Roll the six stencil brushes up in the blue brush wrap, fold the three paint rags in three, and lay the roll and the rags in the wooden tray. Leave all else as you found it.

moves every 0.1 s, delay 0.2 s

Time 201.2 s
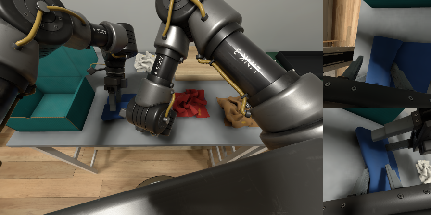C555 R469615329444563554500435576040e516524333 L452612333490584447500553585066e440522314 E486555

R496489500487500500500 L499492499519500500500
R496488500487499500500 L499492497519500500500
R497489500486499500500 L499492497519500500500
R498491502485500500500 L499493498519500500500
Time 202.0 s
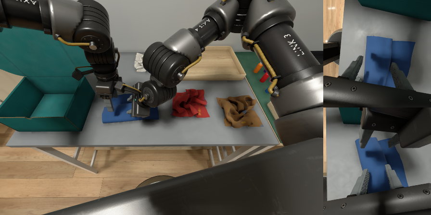C555 R467608329444579527500467594040e551527345 L451607331489599494500506600066e412509306 E486555

R500500505490500500500 L500498498510500500500
R499501503492500500500 L500499498509500500500
R500500503493500500500 L499499498507500500500
R500499502495500500500 L500499499505500500500
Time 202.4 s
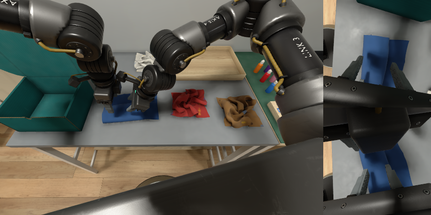C555 R467608331444582515500481598040e558530346 L451606331489599509500491600066e409507304 E486555

hold
L500500500501500500500
L500500500
hold
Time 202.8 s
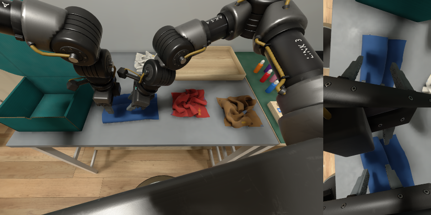C555 R467608332444582512500486599040e560531346 L451606331490598514500486599066e408507304 E486555

hold
hold
hold
hold
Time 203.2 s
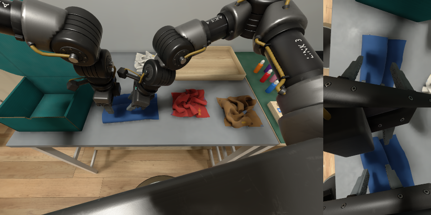C555 R467608332444582512500486599040e560531346 L451606330490598514500486599066e408507304 E486555

hold
hold
R500500500
R500500500500500500497
R499501505498499500500 L499500499501499500500
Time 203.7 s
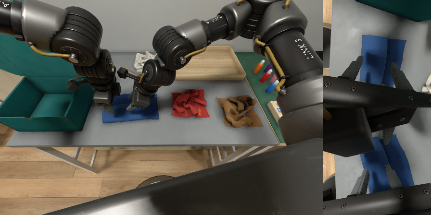C555 R467608332444582512500486599040e560531346 L451606330490598514500486599066e408507304 E486555

R497502512495498500500e507504501 L499499497502498500500
R496503520493498500497e508506501 L499499495503498500500
R495504524491497500500e507507501 L499499494503497500500
R496505526491496500497e505510501 L498499494503497500500
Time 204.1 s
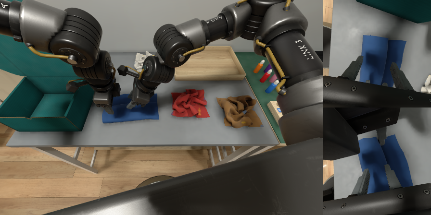C555 R466608336444583506498491600034e562533346 L451606329489598516498484599066e408506303 E486555

R496505525491496500500 L498498494504496500500
R497509519493498500497 L499499492505497501500
R498515513495499500500 L500499490506499501500e506493499
R499519509498500500497 L500499490506500501500
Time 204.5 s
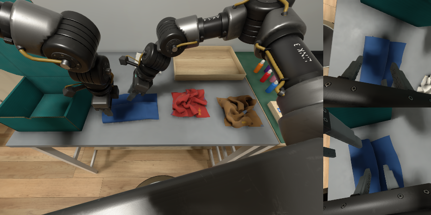C555 R464610346444583493493503600028e563536347 L450605327488597521493478597066e408505302 E486555

R500519506499500500500 L500498491506500500500
R500517503499500500497 L500499493505500500500
R500515501 L500499494504500500500
R500513501500500500497 L501500496
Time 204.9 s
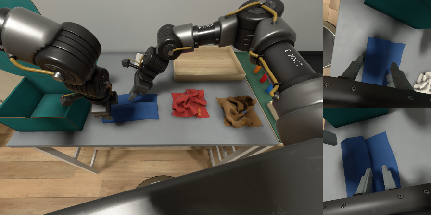C555 R464618348444583491493506600022e562542347 L450605323488595529494470595066e410503302 E486555

R500511500 L501499497502500500500
R500509500500501500497 L500499498502500500500
R500507500 L499500498
L500500498501500501500
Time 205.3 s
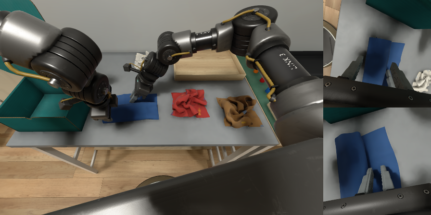C555 R464623349444583491493507600016e561546347 L450605322488594532494467594066e411502302 E486555

L500500499
hold
hold
R499500500500500500497
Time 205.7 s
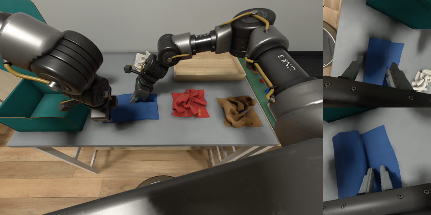C555 R464624349444583491494507600016e561546347 L450605322487593533494466594066e412502302 E486555

R499501500500500500497
R500502499
R500503499
hold
R500503500
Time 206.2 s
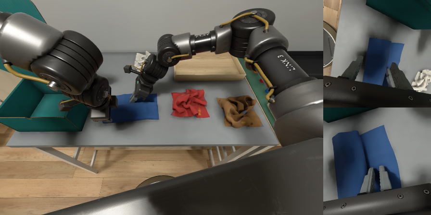C555 R464624349444583491494506600013e561547348 L450605322487593533494466594066e412502302 E486555

hold
hold
hold
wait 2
R500503497500499500513
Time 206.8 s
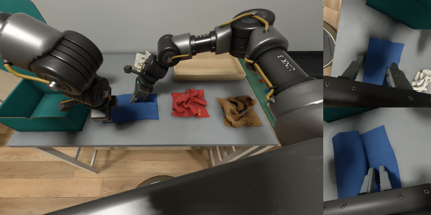C555 R464624349444582491494506600013e561547348 L450605322487593533494466594066e412502302 E486555

R500503494
hold
R501503498
hold
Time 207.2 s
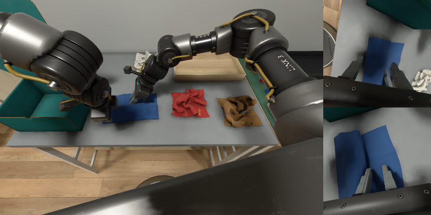C555 R464624348444582491493506600026e562547348 L450605322487593533494466594066e412502303 E486555

hold
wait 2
R501503496499500499512
R501503493
hold
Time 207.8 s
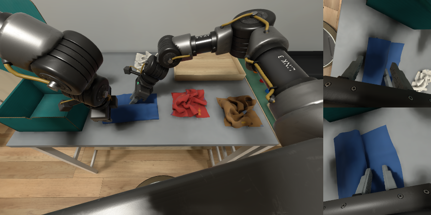C555 R464624348444582491493506600026e562547348 L450605322487593533494466594066e412502302 E486555

hold
hold
hold
hold
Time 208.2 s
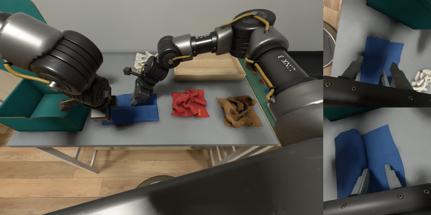C555 R464624346444582491493506600038e562547348 L450605322487593533494466594066e412502302 E486555

R500499499 L499502507500500499500
R501496498500500499500 L499503514
R500491498501500500500 L498505521500500499500
R500487498 L498505524500501498500
R500486499502500500500e502487500 L499505523
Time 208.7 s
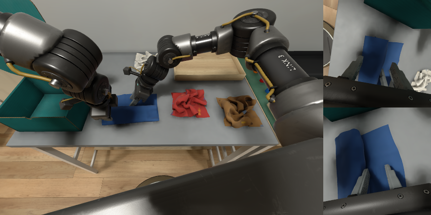C555 R464623345444583491493506600038e562546347 L450605325488594533494466594066e410504303 E486555

R500488499e501487500 L499504520
R500493499 L499502512501500499500
hold
L500500501
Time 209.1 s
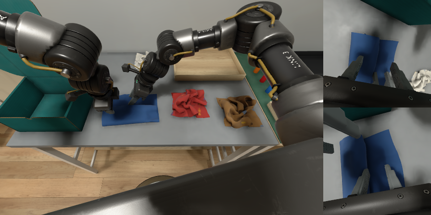C555 R464619345444583493493504600038e562542347 L449608334490594533494466594066e407509304 E486555

hold
hold
R500499494501500500540 L499503508
R500499486501500500540 L499506517500500499500
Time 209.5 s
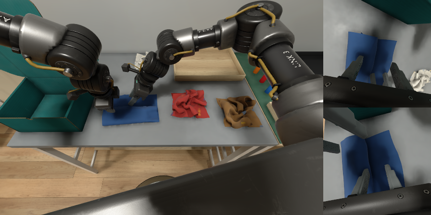C555 R464619345444583493493504600038e562542347 L449608335490594533493466594066e407509304 E486555

R500499480501500500540 L498509524
R500499478501500500540 L498510527500501498500e497513503
R501499477501500501540 L498510527e498512503
R501499479501500501528 L498510525e500512504
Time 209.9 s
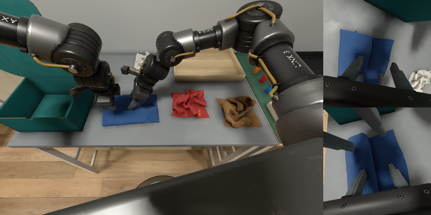C555 R464618339444583494493502600069e562542347 L449611342491594533493466594066e406513306 E486555

R501502482501500500500 L499510521501501499500e500513505
R500505485 L499512518e499511504
R500509490501500500500 L499514513
R500511494 L499515509500500499500
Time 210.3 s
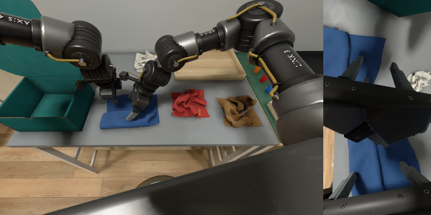C555 R464618332444583495493501600104e561542347 L448614351493594534494466594066e405517307 E486555

R500512497 L500514504
R500510499 L500512502
R500510500 L500509501
R500512500 L499507501
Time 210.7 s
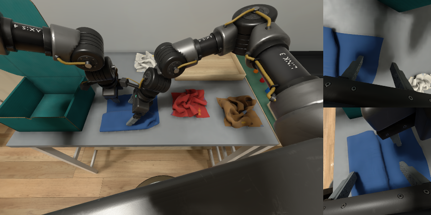C555 R464621329443582496493501600104e561545347 L448620354494594533494466594066e406522309 E486555

L499504502
hold
hold
R500511501
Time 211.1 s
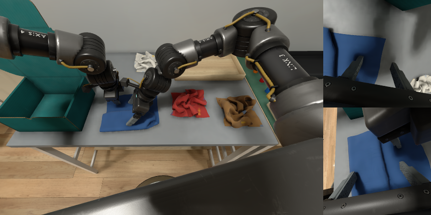C555 R464621330442582494493503600104e561546348 L448622355494594534494466594066e406524310 E486555

hold
hold
hold
hold
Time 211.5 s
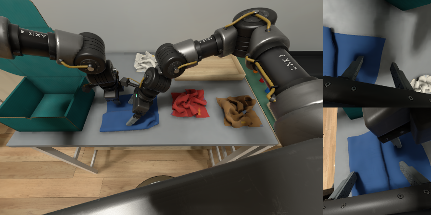C555 R464621330443582493493503600104e562546348 L448622355494594534494466594066e406523310 E486555

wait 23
R500508501e492497500
R500505501e492496500
R500502500
R500501500
L500501500
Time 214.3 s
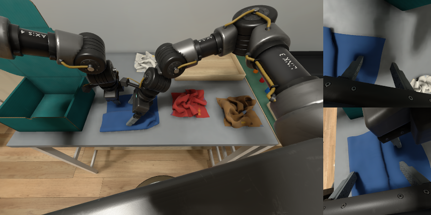C555 R464621329443582494493502600104e561545348 L448623355494594533494466594066e406524310 E486555

R500501501502500499500
hold
hold
R500502500
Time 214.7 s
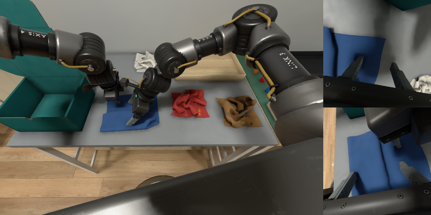C555 R464621329444583495493501600104e560544347 L448623355494594533494466594066e406523309 E486555

R500502501
R500502504
R500502509
R500502513
R501502514
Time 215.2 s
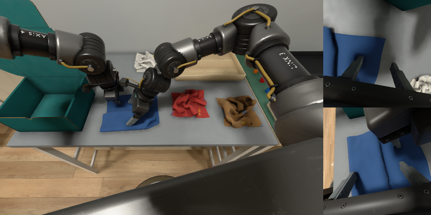C555 R464621330444583495493501600104e561544348 L448623355494594534494466594066e406524310 E486555

R501502514
R501502515
R501502515
R501502515
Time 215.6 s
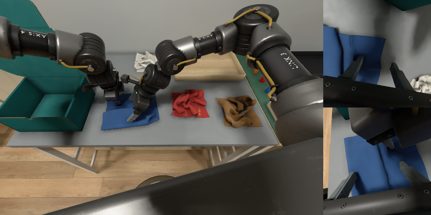C555 R465621335444583495493501600104e562544348 L448623355494594533494466594066e406524310 E486555

R501502515
R500502516
R500502515
R501502515
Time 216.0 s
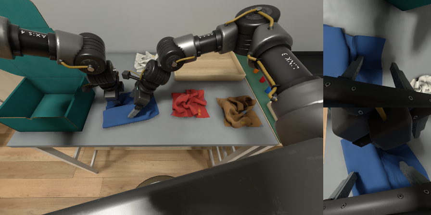C555 R465621340444583495493501600104e563545348 L448623355494594534494466594066e406524310 E486555

R501502513
R501502511
R500502507
hold
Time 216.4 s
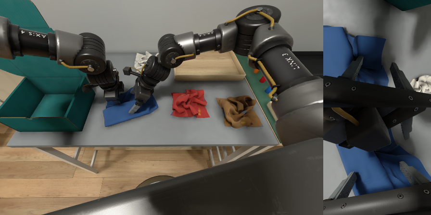C555 R465621345444583495493501600104e563545348 L448623355494594534494466594066e406524310 E486555

hold
Re499496500
R500501497
R500501492
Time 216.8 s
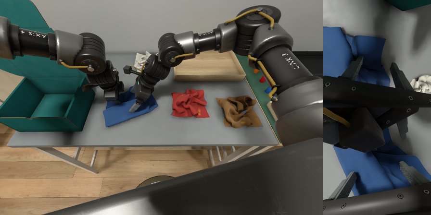C555 R465621346444583495493501600104e563544348 L448623355494594534494466594066e406524310 E486555

R499502487
R499502484
R499502482
R499502482
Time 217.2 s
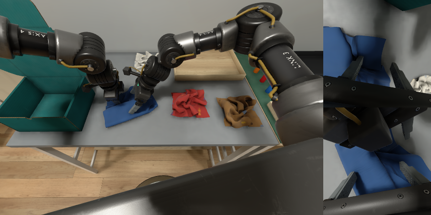C555 R465621342444583496493501600104e563544347 L448622355494594533494466594066e406523309 E486555

R500502482
R500502482
R500502484
R500502486
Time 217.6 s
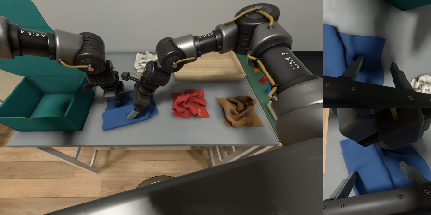C555 R465621335444583496493501600104e562544348 L448622355494594533494466594066e406523309 E486555

R499502489
R499502492
R499502495
hold
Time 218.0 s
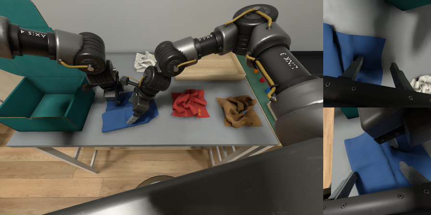C555 R464621330444583496493501600104e561544348 L448622355494594533494466594066e406523309 E486555

hold
hold
hold
R500498500501499499506
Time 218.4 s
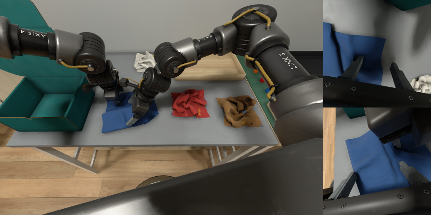C555 R464621329444583496493501600104e560544348 L448622355494594533494466594066e406523309 E486555

R501495499501499497500
R503495498502497494500e490483499
R505498497502496492500e485482498
R505500497502495491500e485483498
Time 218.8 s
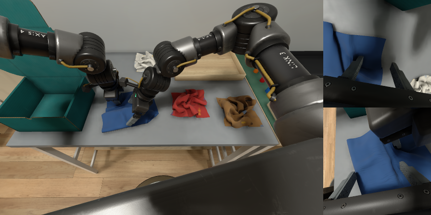C555 R465620329446584495492500600110e558541347 L448622355494594533494466594066e406523309 E486555

R505501496501495491500e483485497
R505500497501495492500
R505501498501496493500
R504504498500497495500
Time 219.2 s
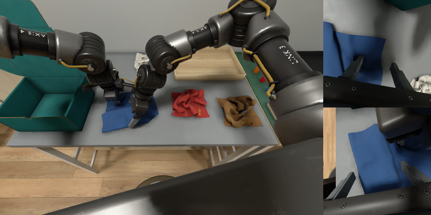C555 R467619327457590494485500599110e552535346 L448622355494594533494466594066e406523309 E486555

R502508499500498497500
R501509500
R500509500
R500507500
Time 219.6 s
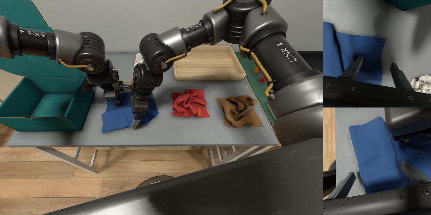C555 R468621327463592493481500598110e550535346 L448622355494594533494466594066e406523309 E486555

R500506500
R500503500
hold
hold
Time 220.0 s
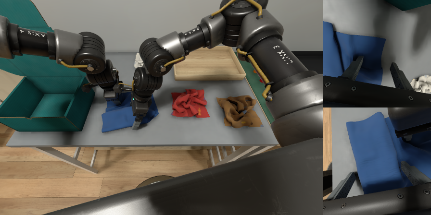C555 R468624327463593493481500598110e549537346 L448622355494594533494466594066e406523309 E486555

hold
R500500500500500500497
hold
R500500500500500500497
hold
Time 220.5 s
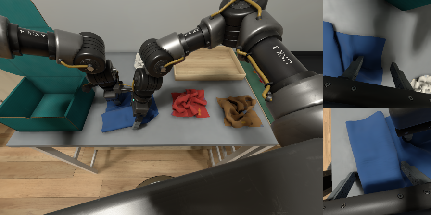C555 R468624327463592493481500598107e549537346 L448622355494594533494466594066e406523309 E486555

R500500500500500500497
hold
R500500500500500500497
hold
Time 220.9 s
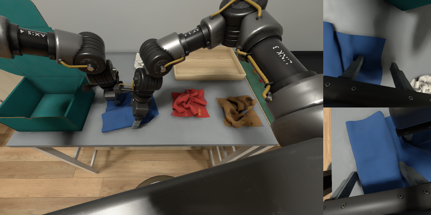C555 R468624327463592493481500598101e549537346 L448622355494594533494466594066e406523309 E486555

R500500500500500500497
hold
R500500500500500500497
hold
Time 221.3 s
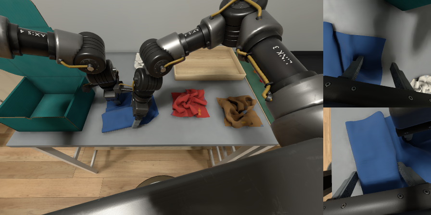C555 R468624327463592493481500598095e549537346 L448622355494594533494466594066e406523309 E486555

R500500500500500500497
hold
hold
R500500500500500500497
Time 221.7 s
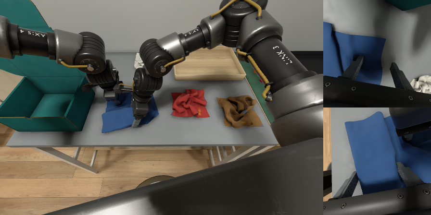C555 R468624327463592493481500598090e549537346 L448622355494594533494466594066e406523309 E486555

hold
hold
hold
hold
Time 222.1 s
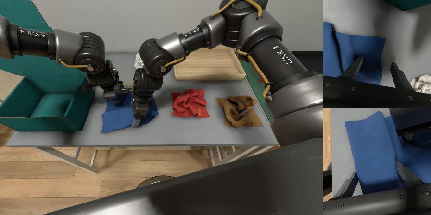C555 R468624327463592493481500598089e549537346 L448622355494594533494466594066e406523309 E486555

hold
R500500499
hold
R500500498
R500500498
R500500497
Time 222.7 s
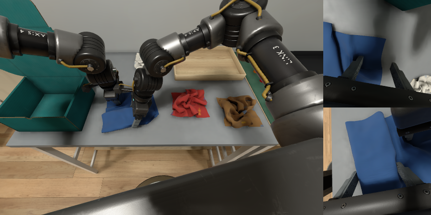C555 R468624326463592493481500598089e549537346 L448622355494594533494466594066e406523309 E486555

hold
R501500498500500500497
hold
hold
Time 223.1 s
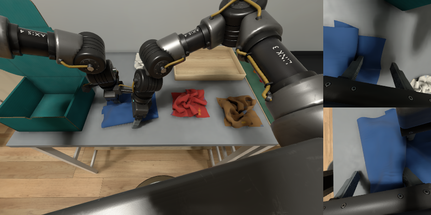C555 R468624326463592493481500598087e549537346 L448622355494594533494466594066e406523309 E486555

R500500500500500500497
L500500500500500500500
R500500500500500500497
hold
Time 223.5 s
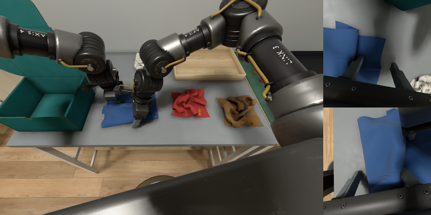C555 R468624325463592493481500598081e549537346 L448622355494594533494467594066e406523309 E486555

R500500500500500500497
hold
R500500500500500500497
hold
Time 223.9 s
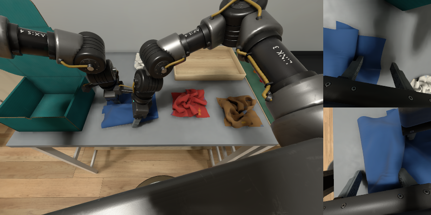C555 R468624325463592493481500598075e549537346 L448622355494594533494467594066e406523309 E486555

R500500500500500500497
hold
R500500500500500500497
hold
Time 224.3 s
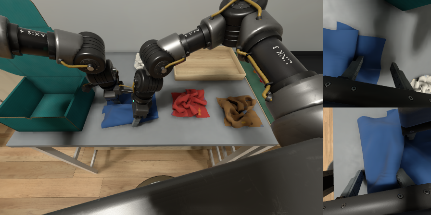C555 R468624325463592493481500598069e549537346 L448622355494594533494467594066e406523309 E486555

R500500500500500500497
hold
R500500500500500500497
hold
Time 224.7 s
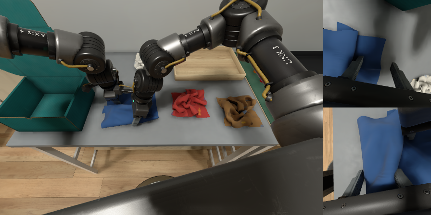C555 R468624325463592493481500598063e549537346 L448622355494594533494467594066e406523309 E486555

R500500499500500500497
hold
R500500500500500500497
hold
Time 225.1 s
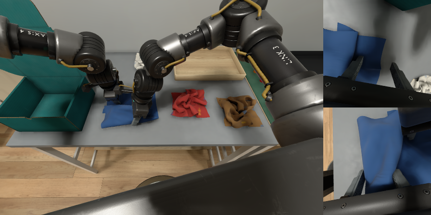C555 R468624325463592493481500598057e549537346 L448622355494594533494467594066e406523309 E486555

R500500500500500500497
hold
R500500500500500500497
hold
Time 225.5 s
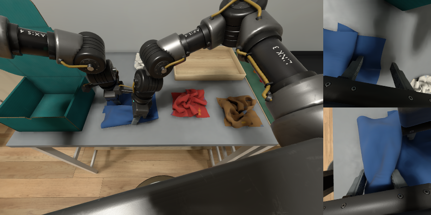C555 R468624325462592493481500598052e549537346 L448622355494594533494467594066e406523309 E486555

R500500500500500500497
hold
R500500500500500500497
hold
